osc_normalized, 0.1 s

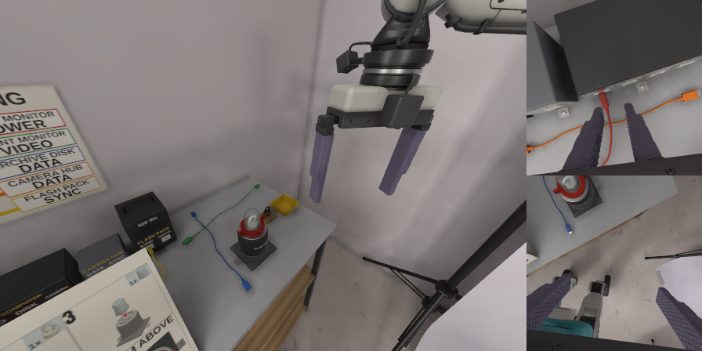R 387 -211 1211, 0 0 -100, 0 -100 0, 128. L 374 614 904, 27 13 -96, 44 -90 0, 32. Base. Camera 159 -14 1392, 85 -13 -51, -16 -99 0

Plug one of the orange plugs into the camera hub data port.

[0.000, 0.000, 0.000, 0.000, 0.000, 0.000, -1.00, -0.007, -0.100, -0.013, 0.008, -0.018, -0.257, 0.50, 0.000, 0.000, 0.000]
